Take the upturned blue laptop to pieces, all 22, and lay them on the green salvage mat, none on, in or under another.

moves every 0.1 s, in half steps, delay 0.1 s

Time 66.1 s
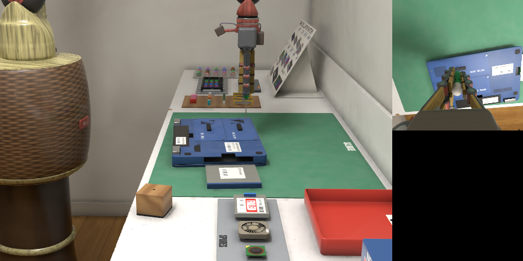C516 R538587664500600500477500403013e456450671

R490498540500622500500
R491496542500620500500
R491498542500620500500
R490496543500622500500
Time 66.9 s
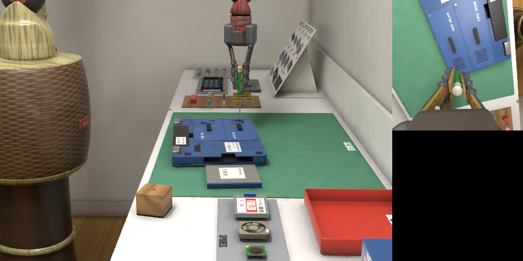C516 R535587683500600500408500539013e454449680

R491502532500594500500
R493502525500576500500
R495500512500546500500
R497498503
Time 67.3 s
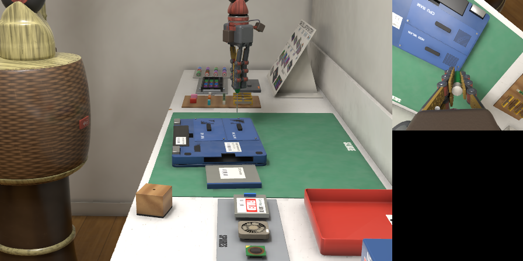C516 R533588690500600500453500589013e454449683

hold
hold
hold
hold
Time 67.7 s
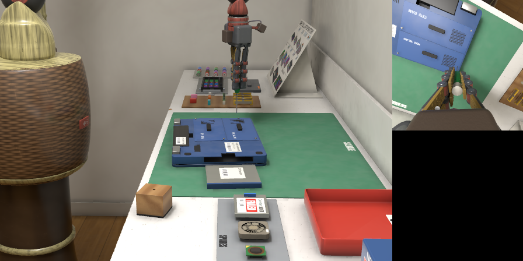C516 R533588690500600500460500592013e454449684

R499494498
hold
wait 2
R501506502500502500500
R505516503
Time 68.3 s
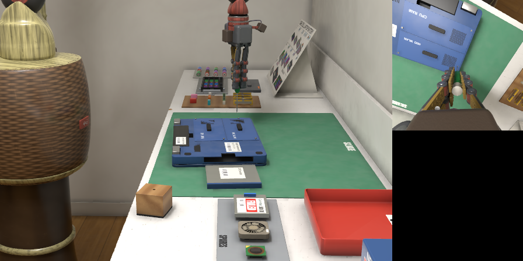C516 R534588690500600500460500592013e454449684

R505518503
R503514500
R497514500
R496516498
